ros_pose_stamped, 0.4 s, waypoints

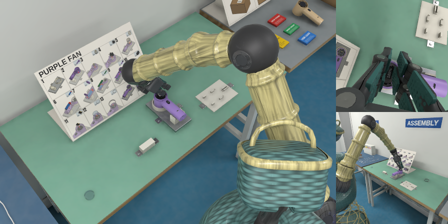R 733 -69 110, 19 -54 -82, -96 -27 -4, 13. Base. Camera -123 335 1189, 54 -27 -79, -44 -90 0
pose: {position: {x: 0.7332, y: -0.0692, z: 0.1095}, orientation: {x: 0.756, y: -0.581, z: 0.252, w: 0.164}}
gripper: {position: 0.0131}
base: {forward: 0.0000, left: 0.0000, turn_left: 0.000}

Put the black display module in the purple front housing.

pose: {position: {x: 0.7294, y: -0.0683, z: 0.1025}, orientation: {x: 0.737, y: -0.585, z: 0.307, w: 0.143}}
gripper: {position: 0.0086}
base: {forward: 0.0001, left: 0.0000, turn_left: 0.000}
